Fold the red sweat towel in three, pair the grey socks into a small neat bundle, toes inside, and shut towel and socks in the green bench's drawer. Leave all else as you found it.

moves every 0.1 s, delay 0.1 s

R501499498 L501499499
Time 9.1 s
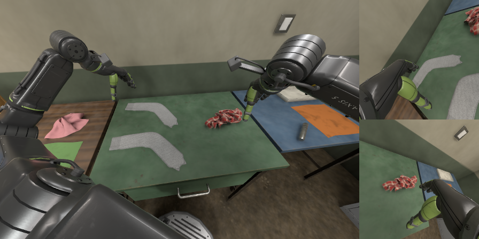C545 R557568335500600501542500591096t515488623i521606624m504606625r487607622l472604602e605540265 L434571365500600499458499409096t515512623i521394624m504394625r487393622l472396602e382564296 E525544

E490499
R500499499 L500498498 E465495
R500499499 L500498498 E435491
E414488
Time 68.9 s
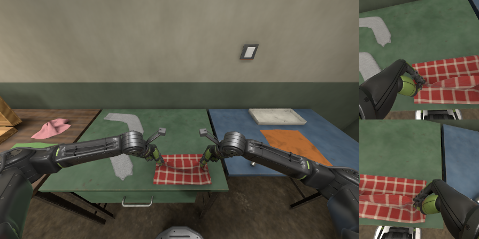C541 R523632324457587474529540587000t516538625i523549625m507548626r490543556l478541551e607587280 L475632323543587475531460414000t511459622i523454624m506444623r490457556l478458550e388577286 E500541

R500513521500511495500 L500513520500490504500
R500510518500509496500 L500510519501491504500
R499508516501507497500 L500508516501492504500
R499506512501505497500 L500505511500494503500
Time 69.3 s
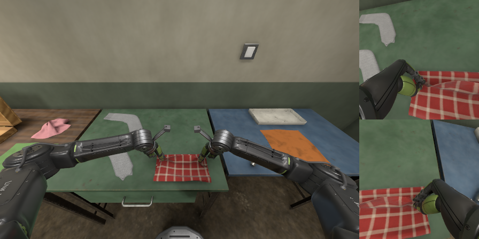C541 R523637333460589480544538581000t516538625i523549625m507548626r490543556l478541551e600590285 L475638333541589481546462420000t511459622i523454624m506444622r490457556l478458550e395579291 E500541

R500503507500504498500 L500503507500496502500
R500501503 L500501503
hold
hold
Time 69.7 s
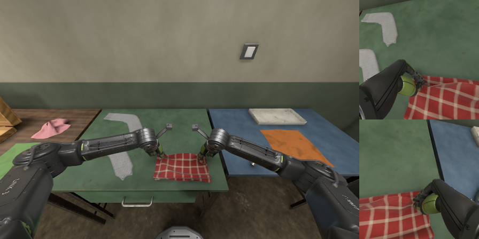C541 R523639336461590482549537579000t516538625i523549625m507548626r490543556l478541551e597591287 L475640336539590483551463422000t511459622i523454624m506444622r490457556l478458550e398580293 E500541

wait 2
Rt501517494i498491497m499494496 Lt505493498i498505498m500499501
Rt500506497i500501500m499504499r500499502l500499501 Lt504502500i500496501m500494502r500501502l500501501
Rt499489499i502518501m500518500r500498506l501498505 Lt504516502i502479503m500484503r500502506l501502505
Rt499479500i501526501m500529501r500497506l501497506 Lt504525502i502469502m500480502r500504507l501503506
Rt500477500i500525499m500524500r500499507l500499506 Lt502522501i501474499r500502507l501501507
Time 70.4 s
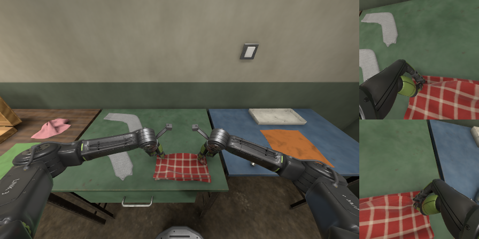C541 R523639336461590482549537579001t515537624i524553626m506554625r490541558l478540553e597591287 L475640336539590483551463422006t513463623i524448626m506437625r490458558l478459552e398580293 E500541

Rt500486500i499515499l500500504 Li499485498
Lr500500502
Rt500499500r500500501 Lm500499500r500500501l500500501
hold
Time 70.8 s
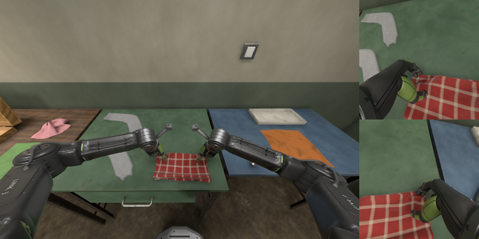C541 R523639336461590482549537579047t515515624i524577626m507578625r490540565l479539559e597591287 L475640336539590483551463422047t515484624i524422625m506422625r490460565l479461559e398580293 E500541

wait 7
R500498500 L500498500
R500497503 L500497503
R500494507 L500494507
R501488511501499500500 L499488512501501500500
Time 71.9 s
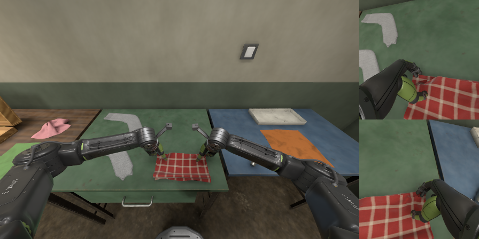C541 R523639337461590482549537579048t515515624i524578626m507578625r490540566l479539559e597591287 L475639337539590483551463422049t515485624i524422625m506422625r490460566l479461559e398580293 E500541

R502481514502497500500e499488508 L498480515502503500500
R502474512503494499500 L496473513503506500500
R503470509505491499500 L492470511505509501500
R500473503507488499500 L489474510507512501500
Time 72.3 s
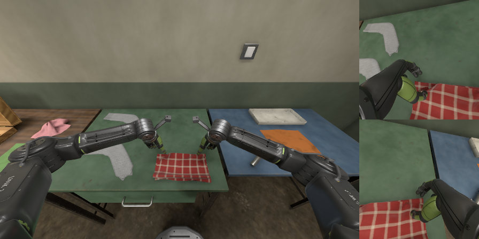C541 R524630343463591483544534583048t515515624i524578626m507578625r490540566l479539559e597587290 L473631342538591483546466418049t515485624i524422625m506422625r490460566l479461559e398576294 E500541

R497479499508486499500 L487479511508514501500
R495486497508485499500 L485486511508516501500e485490491
R494489497508484499500 L485489512508517501500e484489490
R493491496509484499500 L484491512509516501500
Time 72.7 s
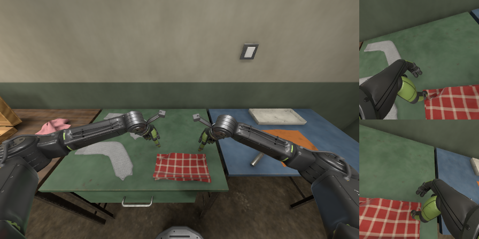C541 R523622343468594486525523594048t515515624i524578626m507578625r490540566l479539559e599583290 L467623348533593486527477407049t515485624i524422625m506422625r490460566l479461559e392571292 E500541

R493491496509483499500 L484490511509516501500
R493491495509483499500 L484490511509517501500
R494490496509484499500 L485490511509517501500
R494490496508485500500 L485491511509515501500
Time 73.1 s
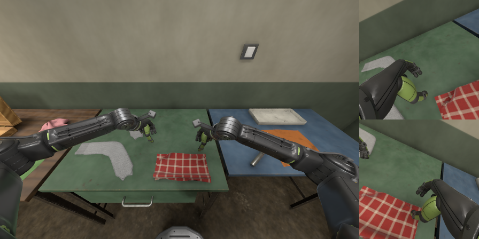C541 R520619342472596491501510600048t515515624i524578626m507578625r490540566l479539559e602582288 L460620353529595491503490401049t515485624i524422625m506422625r490460566l479461559e386568286 E500541

R495491496507486500500 L486492510508514501500
R496494497505489499500 L490494507506511501500
R498496498504493499500e502495500 L494495503503507501500
L497497501502503500500
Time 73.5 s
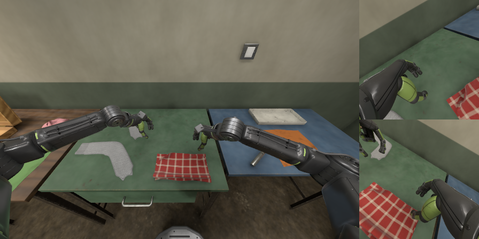C541 R518616341475597495483501599048t515515624i524578626m507578625r490540566l479539559e604581287 L455617358526596496485500401049t515485624i524422625m506422625r490460566l479461559e382567283 E500541

R500498499
L501500499500500500500
R500499499
B500501500
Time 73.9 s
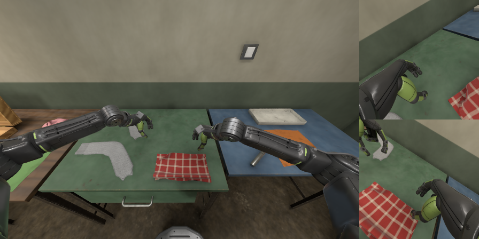C541 R518616341475597496482499598048t515515624i524578626m507578625r490540566l479539559e605580287 L454617358526596496483501401049t515485624i524422625m506422625r490460566l479461559e382566282 E500541

B503507500
B508516500
B514528500
L495501501 B518538500
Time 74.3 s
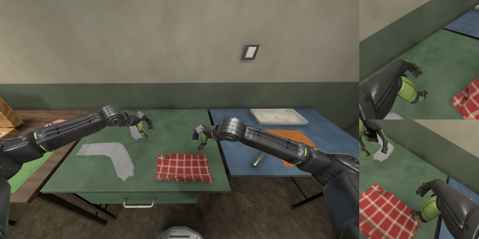C541 R517616342474597496482499598048t515515624i524578626m507578625r490540566l479539559e604580287 L454616359525597496483501401049t515485624i524422625m506422625r490460566l479461559e381567283 E500541

B522547500
R497499499500500500500 B525554500
B527558500
B528559500
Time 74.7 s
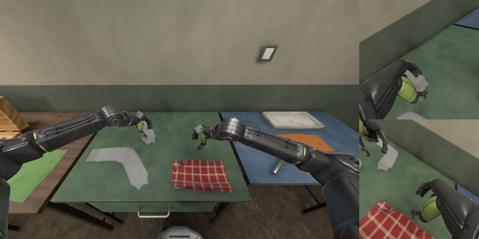C541 R517616341474597496482500598048t515515624i524578626m507578625r490540566l479539559e607580286 L454617358526596496483500401049t515485624i524422625m506422625r490460566l479461559e385566281 E500541

B527558500
B526555500
B524551500
B521544500
